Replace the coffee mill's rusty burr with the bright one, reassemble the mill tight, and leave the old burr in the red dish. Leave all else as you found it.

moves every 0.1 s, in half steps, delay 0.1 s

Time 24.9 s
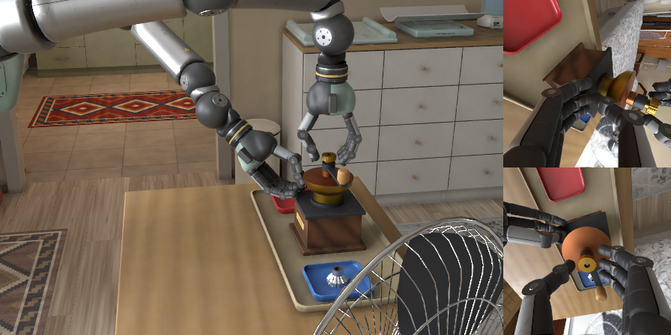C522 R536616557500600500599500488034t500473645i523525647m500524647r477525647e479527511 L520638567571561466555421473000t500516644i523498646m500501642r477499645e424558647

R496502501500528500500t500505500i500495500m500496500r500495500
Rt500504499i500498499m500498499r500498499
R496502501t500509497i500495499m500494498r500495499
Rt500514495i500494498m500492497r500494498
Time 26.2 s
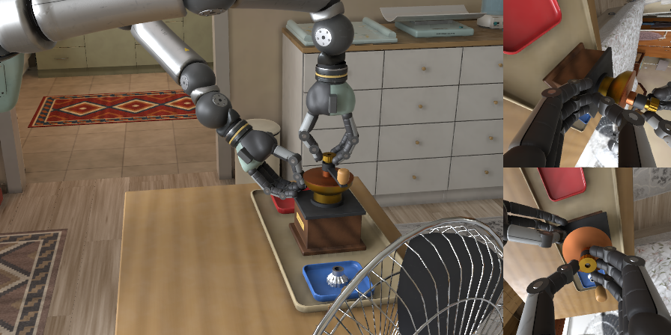C522 R536616557500600500600500506022t500480644i523513644m500520647r477513644e479527511 L520638567571561466555421473000t500516644i523498646m500501642r477499645e424558647

R499500502500388500500r500499500
R499500502500388500500
R497500501500390500500
R497500501500388500500t500511497
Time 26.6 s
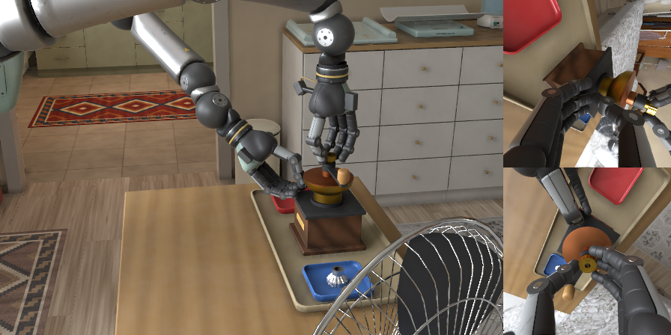C522 R536616557500600500564500577022t500480644i523512645m500520647r477512645e478522513 L520638567571561466555421473000t500516644i523498646m500501642r477499645e424558647

R497500501500390500500e503508522
R496500501500390500500e505516516
R496502501500390500500m500489497
R496502501498390499500e503512522
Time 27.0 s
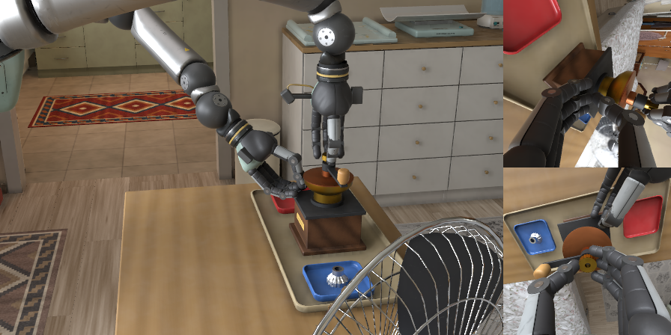C522 R536616557500600500486500599022t500481645i523512645m500521647r477512645e477520513 L520638567571561466555421473000t500516644i523498646m500501642r477499645e424558647

R496500501498388499500t500509497e506518521
R496502501500390500500i500501500m500489497
R494502500500392500500t500508497r500501500e504514518
R494500500498392499500t500507498m500490498r500501501e506524519
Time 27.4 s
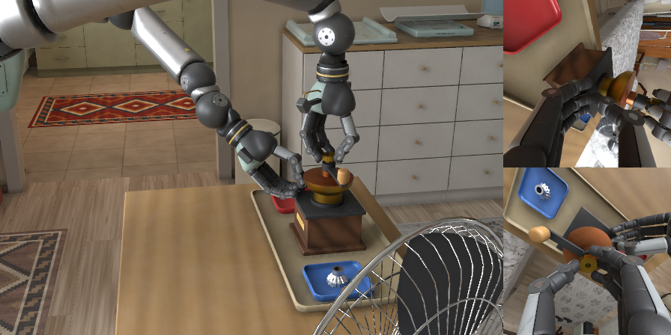C522 R536616558500600500417500556022t500481645i523512645m500521647r477512645e477519513 L520638567571561466555421473000t500516644i523498646m500501642r477499645e424558647

R496502499497390501500
R496502499500392500500e504514518
R496502499500390500500t500507498i500501501m500491497r500501500e506520515
R494504498500390500500t500506498m500492498e507520517
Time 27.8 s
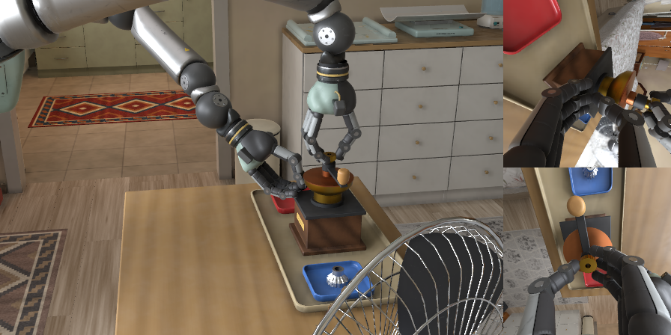C522 R536615558500600500403500477022t500481645i523513645m500520648r477513645e477519514 L520638567571561466555421473000t500516644i523498646m500502642r477499645e424558647

R496502499498390499500t500505499
R496502499498390499500t500504499i500501500m500493498e504514520
R496502499500388500500r500501501e505520516
R496504499500390500500t500503499i500501500m500494498e505518516
